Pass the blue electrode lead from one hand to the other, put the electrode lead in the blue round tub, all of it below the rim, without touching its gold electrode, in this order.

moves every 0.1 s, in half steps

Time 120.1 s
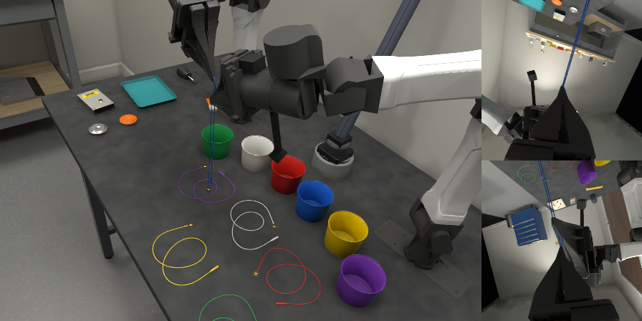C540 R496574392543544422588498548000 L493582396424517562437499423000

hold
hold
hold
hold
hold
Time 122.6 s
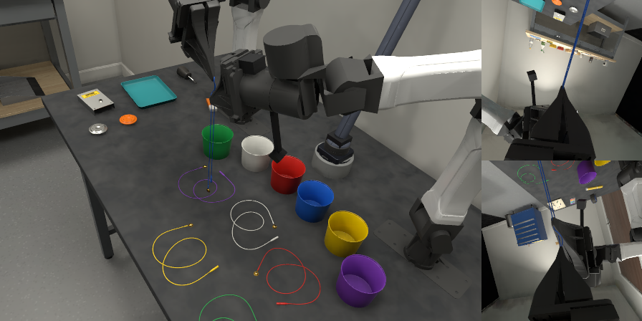C540 R496574392543544422588498548000 L493582396424517562437499423000

hold
hold
hold
hold
hold
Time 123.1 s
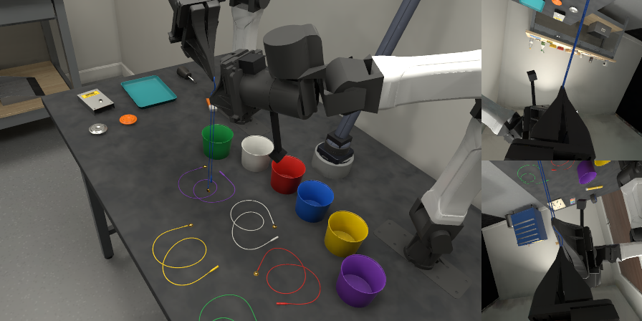C540 R496574392543544422588498548000 L493582396424517562437499423000

hold
hold
hold
hold
hold
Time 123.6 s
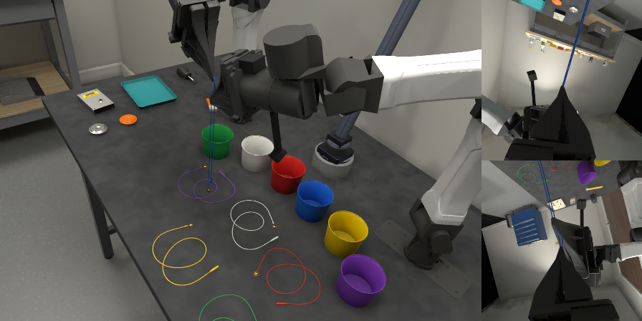C540 R496574392543544422588498548000 L493582396424517562437499423000

hold
R508492502496498501522
hold
hold
hold
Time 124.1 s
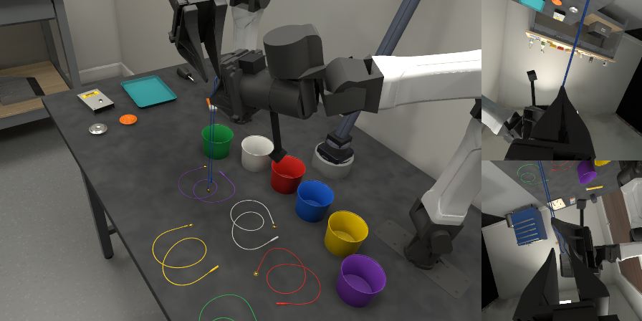C540 R496574392543544421588498548022 L493582396424517562437499423000

R505492503 L498500501501498498500
R499492510498506501500 L508490502500494494500
R492492521501514502500 L522476502499490487500
R482492535503524503500 L541454503498488483500
R470494544505530503500 L560434501496484482500
